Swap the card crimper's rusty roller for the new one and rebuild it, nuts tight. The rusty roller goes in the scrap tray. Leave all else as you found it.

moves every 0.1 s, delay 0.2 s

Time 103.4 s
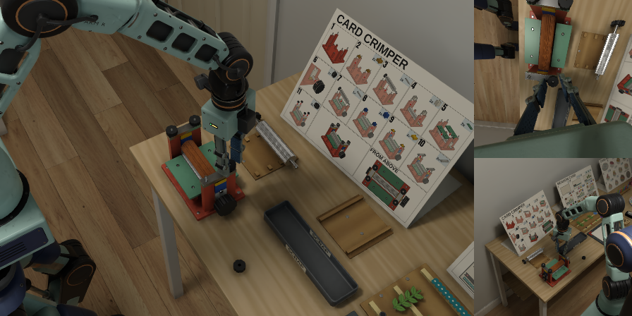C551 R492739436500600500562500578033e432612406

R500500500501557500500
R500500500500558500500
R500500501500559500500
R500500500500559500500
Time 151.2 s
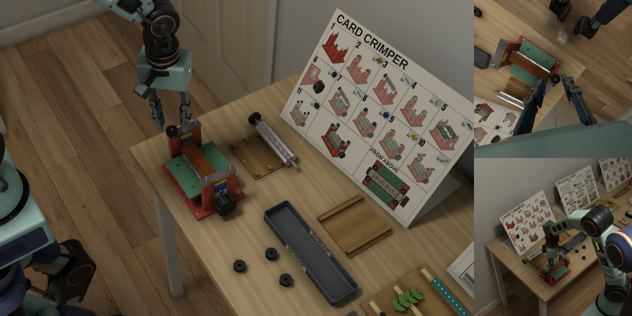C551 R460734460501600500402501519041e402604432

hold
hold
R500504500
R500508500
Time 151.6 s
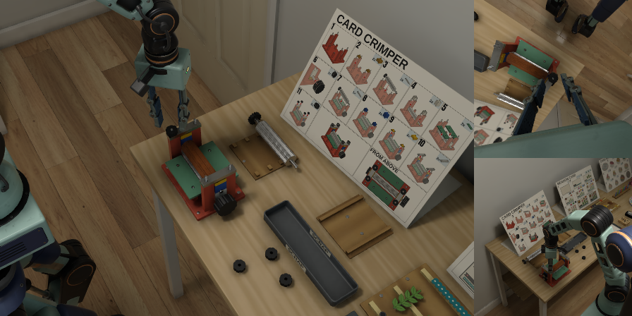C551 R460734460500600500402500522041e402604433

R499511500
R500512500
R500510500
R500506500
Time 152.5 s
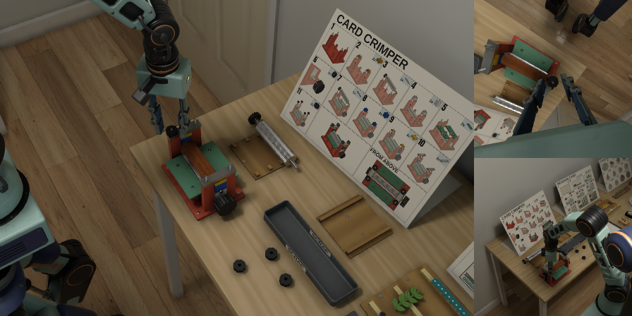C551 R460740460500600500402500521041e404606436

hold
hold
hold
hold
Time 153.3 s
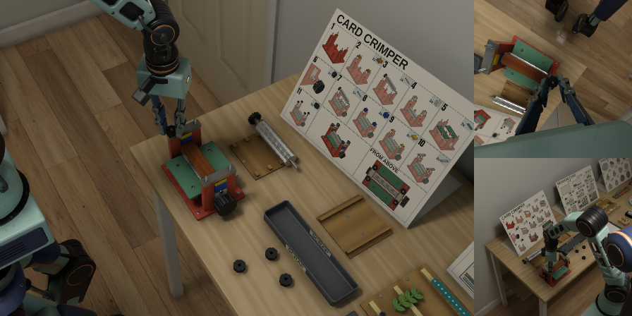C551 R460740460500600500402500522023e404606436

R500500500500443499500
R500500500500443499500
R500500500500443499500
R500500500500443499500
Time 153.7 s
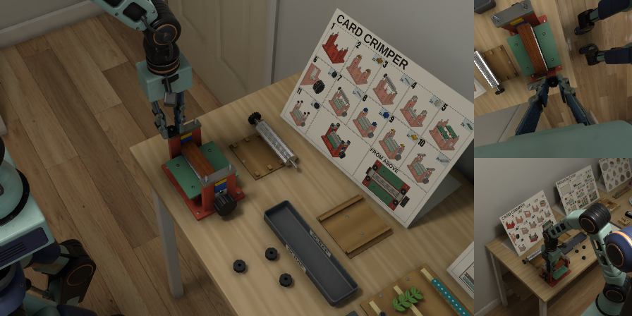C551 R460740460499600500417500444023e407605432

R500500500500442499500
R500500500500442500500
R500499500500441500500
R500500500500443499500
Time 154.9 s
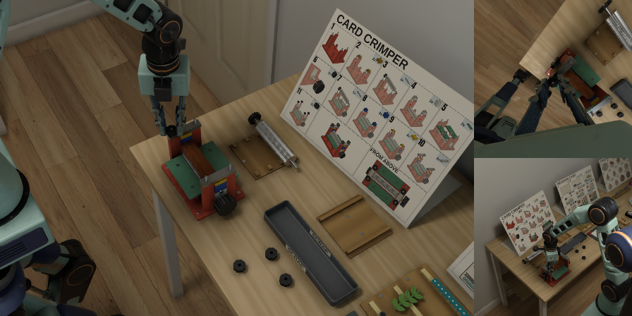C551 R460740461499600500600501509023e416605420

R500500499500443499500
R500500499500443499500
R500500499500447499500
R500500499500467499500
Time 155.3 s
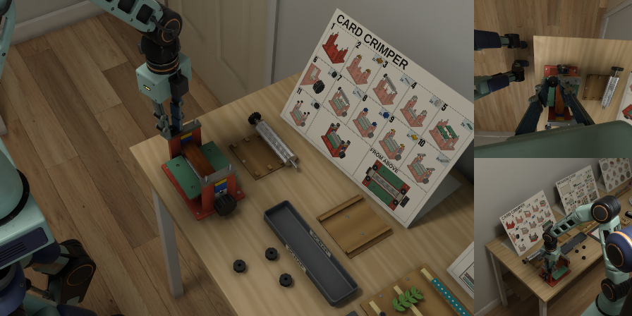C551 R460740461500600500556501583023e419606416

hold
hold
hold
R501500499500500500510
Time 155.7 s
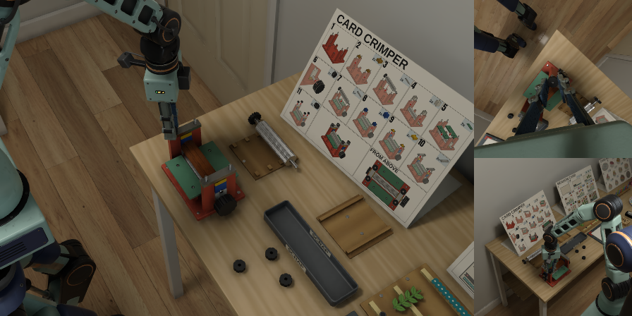C551 R460740461500600500508500600023e421606413

R501500499500500500509
hold
hold
R499500501500514500500
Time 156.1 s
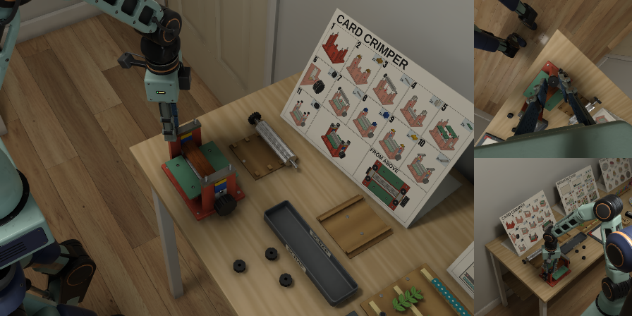C551 R460740460500600500507500600033e421606413

R499500500500538500500
R500500500501554500500
R500499501501558500500
R500500500500559500500
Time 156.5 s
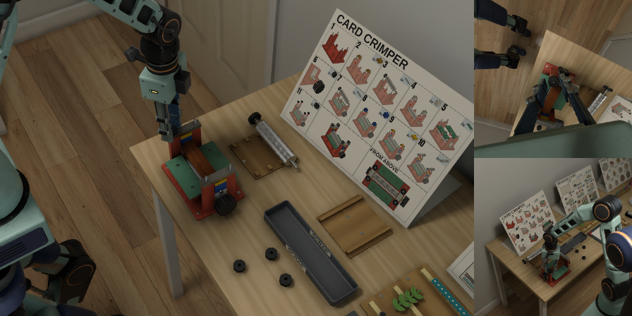C551 R460740460500600500543500590033e420606415

R500500500500559500500
R500500500500559500500
R500500500500559501500
R500500501501558501500
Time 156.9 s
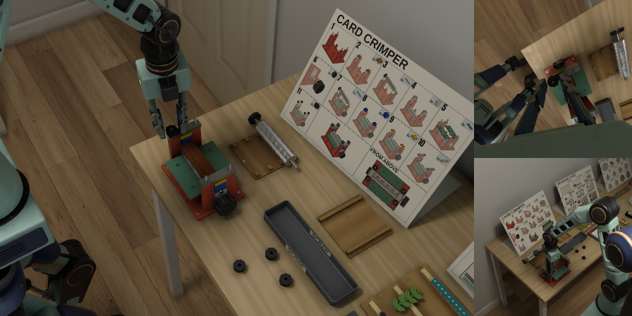C551 R460740460500600500598500521033e416605419

R500500500501559500500
R500499500500558500500
R500500500500559500500
R500500500500558501500
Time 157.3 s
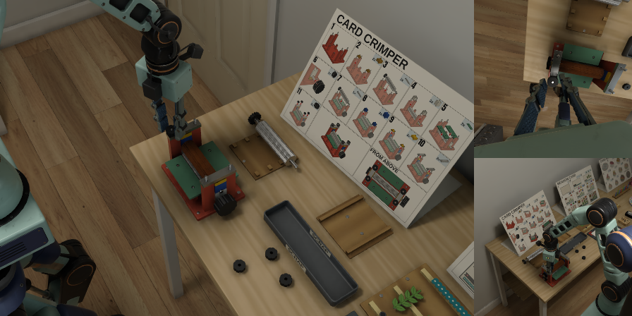C551 R460740460500600500578500437033e413605423

R500500500501558501500
R500500500501559500500
R499500500500559500500
R500500501500559500500
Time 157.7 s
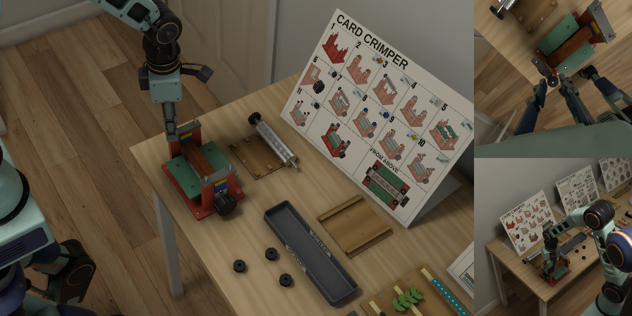C551 R460740460499600500500500400033e411605427

R500501500500558501500
R500500500501558501500
R500500500500558500500
R500500500500558500500
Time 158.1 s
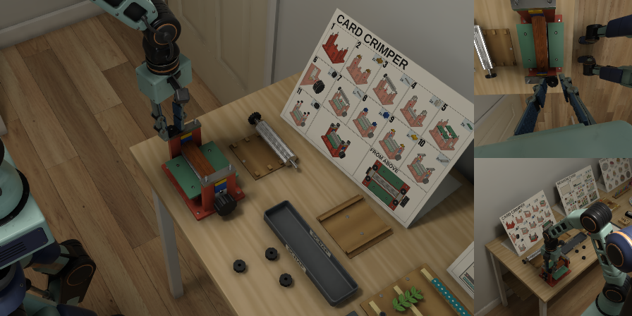C551 R460740460499600500422500438033e408605431

R500500501500558500500
R500500500500559501500
R500500500500559501500
R500500500500545500467
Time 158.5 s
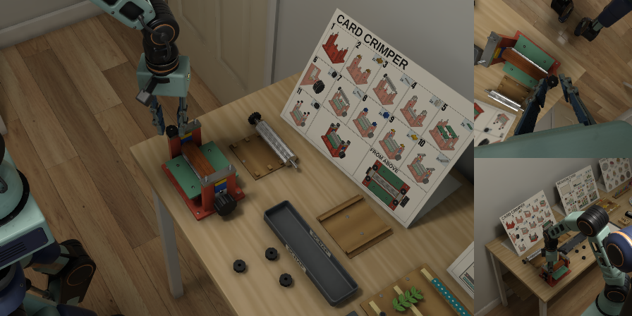C551 R460740460500600500403500522033e405606435

R500500500500521499500
hold
hold
hold
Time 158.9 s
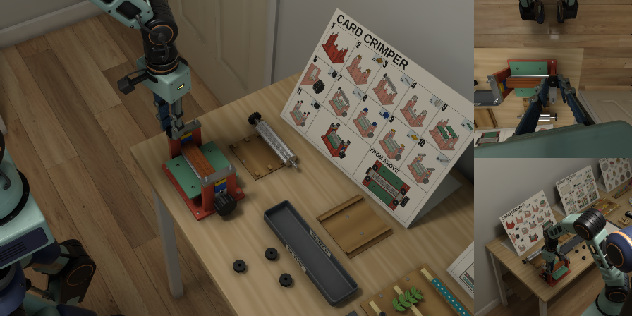C551 R460740460501600500427500569024e402606439

hold
R499500500500486500500
R499500500500463500500
R500500500500446500500
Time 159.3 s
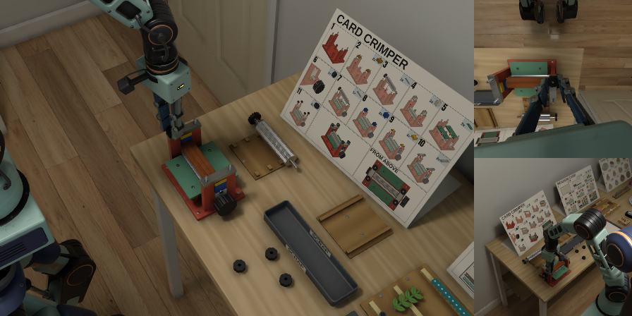C551 R460740460501600500425500567024e402606439

R500500500500441500500
R500500500499442499500
R500500500499441499500
R500500500500441499500
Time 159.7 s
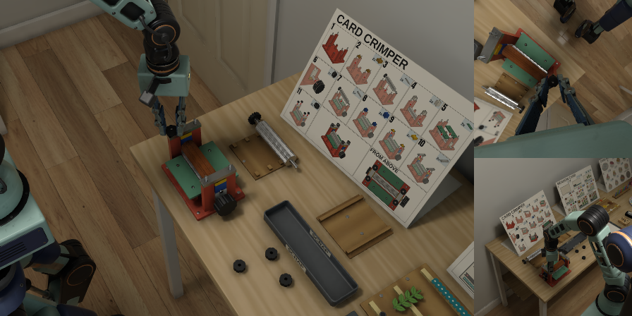C551 R460740460499600501400499494024e405606435

R500500500500441499500
R500500500500442499500
R500500500500442499500
R500500500500441500500
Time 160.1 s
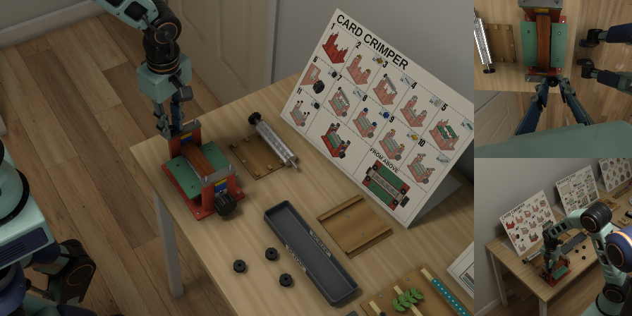C551 R460740460499600500443499418024e408605431

R500500500500441500500
R500500500500441500500
R500500500500441500500
R500500500500441499500
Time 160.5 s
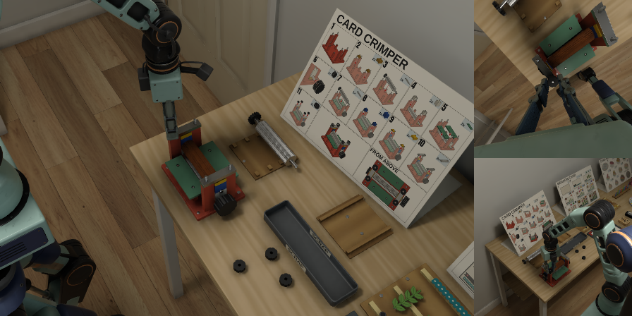C551 R460740460499600500528500404024e411605427

R500500500500441499500
R500500500499441499500
R500500500499441499500
R500500500499442499500
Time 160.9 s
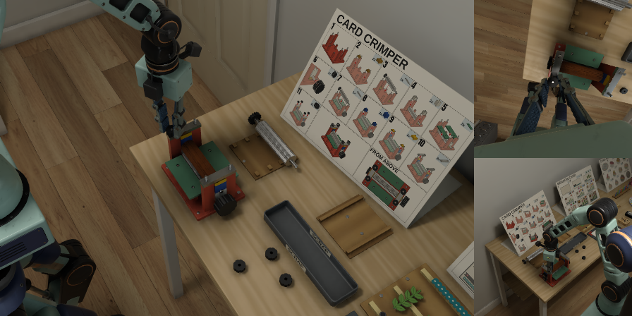C551 R460740460500600500593500463024e413605423

R500500500499441499500
R500500500499442499500
R500500500500441499500
R499500500500442499500
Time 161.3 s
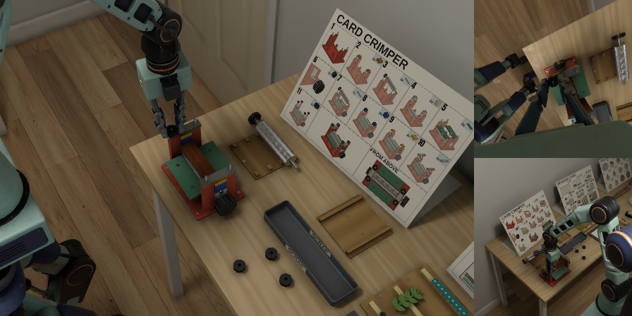C551 R460740460500600499587501549024e416605419

R499500500500441499500
R500500500500455500500
R500500500500479500500
R500500500500495500500
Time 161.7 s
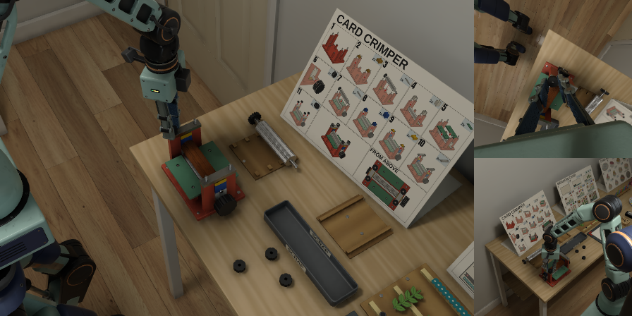C551 R460740461501600500518500598024e419606415

hold
hold
R500500500500500500510
R500500500500500500509
hold
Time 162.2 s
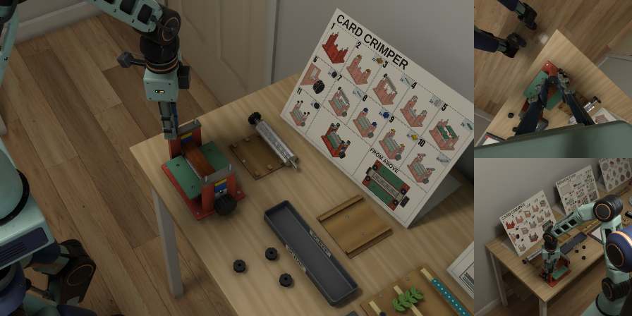C551 R460740461501600500508500600024e420606414

hold
R500500500501514500500
R500500500501538500500
R499500500500553500500
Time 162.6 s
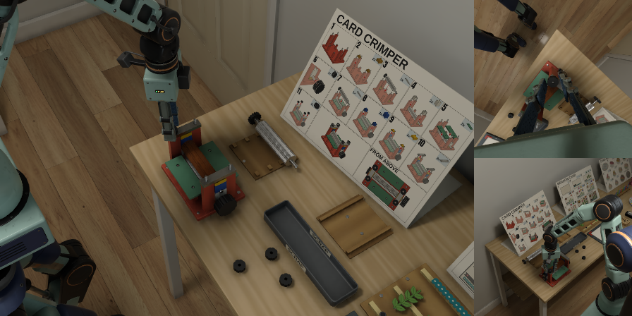C551 R460740461501600500508500600033e420606414

R499500500500557501500
R500500500501558501500
R501500500500559500500
R500500500500559500500
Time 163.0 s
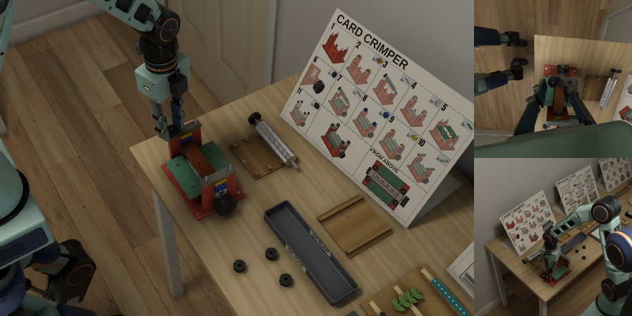C551 R460740461500600500571500571033e417605417

R500500500500559500500
R500500500501558500500
R500500500501557500500
R500500500500558501500
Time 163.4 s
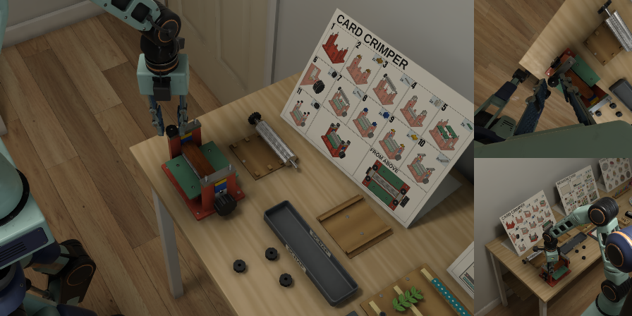C551 R460740460500600499599500487033e414605422

R500500500500559501500
R500500500501557500500
R499500500501558500500
R500500500500558501500
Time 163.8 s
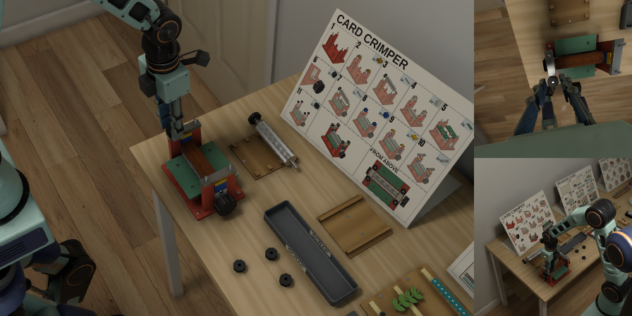C551 R460740460500600500552500415033e412605425

R500500500500558501500
R500500500500559500500
R500500500500557500500
R500500500501559500500
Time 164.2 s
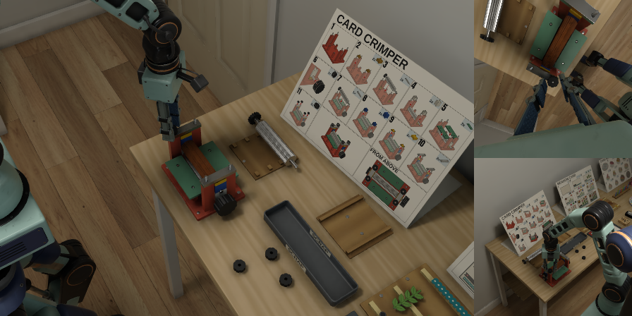C551 R460740460499600500466500406033e409605429

R500500500501558500500
R500500500500559501500
R500500501500559501500
R500500501500558500500
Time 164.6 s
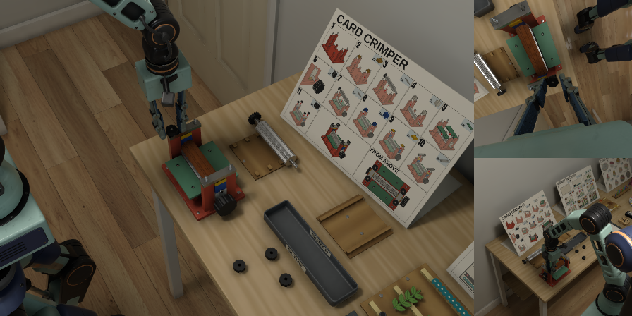C551 R460740460500600501406500467033e406605433

R500500500500558500500
R500500499500546500467
R500501500500520500500
R500501500500505500500
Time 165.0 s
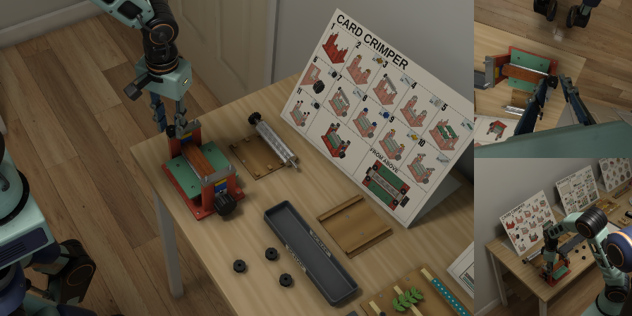C551 R460739460500600500416500554033e403606438

R500500500
hold
hold
hold
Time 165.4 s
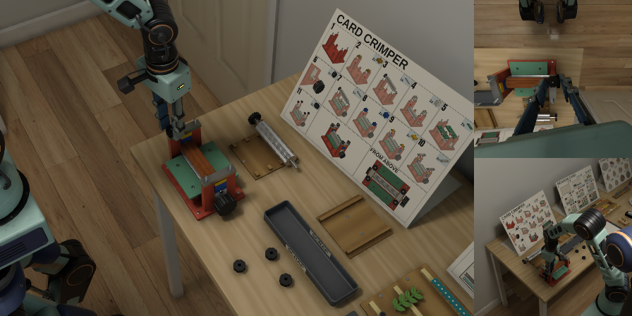C551 R460740460500600500427500569033e402606439

hold
hold
hold
R500500500500486500500
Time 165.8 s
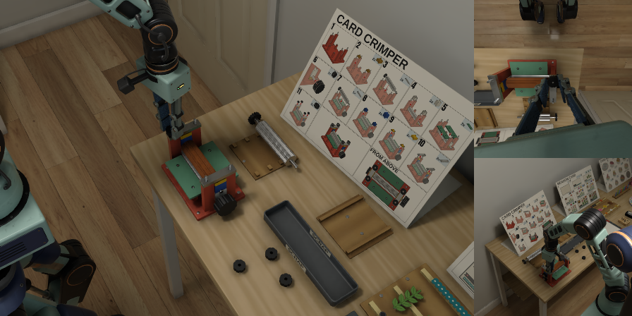C551 R460740460500600500427500568024e402606439

R500500500500463500500
R500500500500447500500
R500500501500442500500
R500500501500443499500
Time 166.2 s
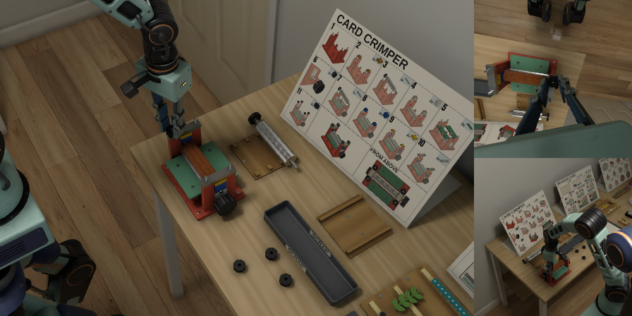C551 R460740460500600500411500546024e403606437

R500500501500443499500
R500500501500441499500
R500500500500441499500
R499500500500442499500
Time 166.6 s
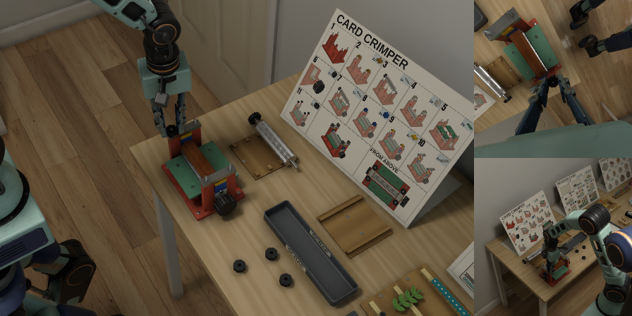C551 R460740460499600500408499461024e407605433

R499500500500442499500
R499500500500442499500
R500500500500441500500
R500500500500441500500
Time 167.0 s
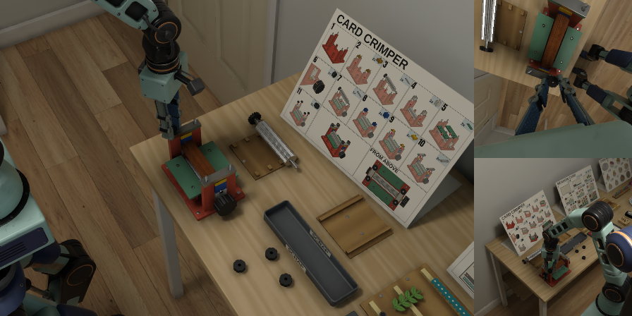C551 R460740460500600500473500404024e409605429

R500500500500441500500
R500500500499441500500
R500500500499442499500
R500500500499442499500
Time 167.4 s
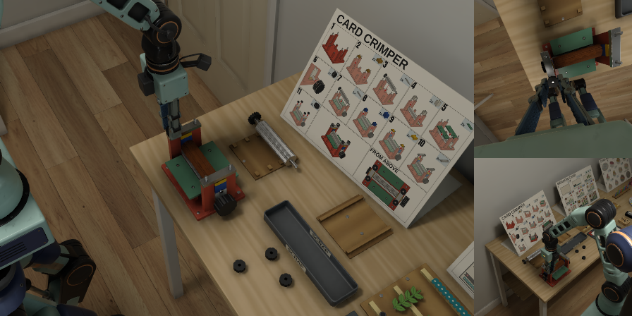C551 R460740460500600500559500419024e412605425

R500500500499442499500
R500500500499441499500
R500500500500442499500
R500500500500441499500
